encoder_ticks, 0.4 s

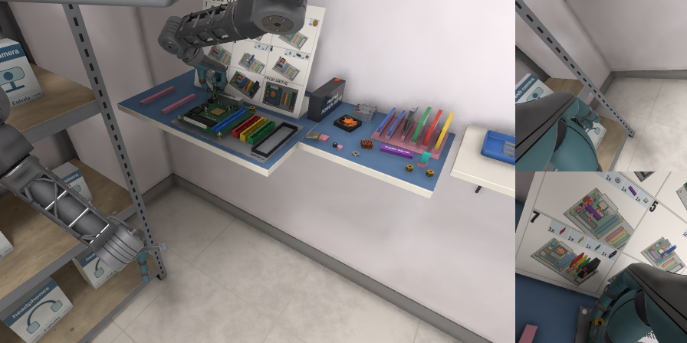R joints 48 -1 -87 59 17 -87 116, 530 14 915, 0 1 -100, 71 -70 -1, 6, tips 15 36 124, 23 56 125, 6 58 125, -10 40 62. L joints -9 7 -83 45 -47 -63 145, 75 112 632, -1 0 -100, -88 -48 1, 96, tips 15 12 123, 21 -106 124, 4 -106 125, -13 -107 122. Torso joints 576. Camera -371 -267 1364, 76 11 -64, 15 -99 0
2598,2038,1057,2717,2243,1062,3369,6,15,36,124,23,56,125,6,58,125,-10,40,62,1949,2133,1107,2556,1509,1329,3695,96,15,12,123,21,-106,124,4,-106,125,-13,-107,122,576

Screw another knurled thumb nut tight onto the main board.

2603,2057,1040,2742,2242,1085,3337,16,14,31,124,24,60,126,6,63,125,-10,40,64,1950,2129,1107,2548,1508,1333,3698,96,15,12,123,21,-106,124,4,-106,125,-13,-107,122,577
